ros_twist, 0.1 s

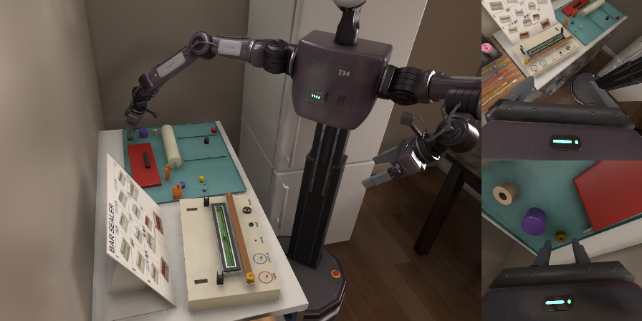R 204 -842 928, 11 -30 -95, 94 34 0, 41. L 469 216 1288, -2 -67 -74, -100 3 0, 110. Base. Camera 1320 236 1830, -75 -34 -57, -46 89 6

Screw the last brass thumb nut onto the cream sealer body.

right_twist: {linear: {x: 0.001, y: -0.018, z: -0.074}, angular: {x: 0.00, y: 0.00, z: 0.00}}
right_gripper: {position: 0.041}
left_twist: {linear: {x: 0.000, y: 0.000, z: 0.000}, angular: {x: 0.00, y: 0.00, z: 0.00}}
left_gripper: {position: 0.110}
cmd_vel: {linear: {x: 0.000, y: 0.000}, angular: {z: 0.00}}
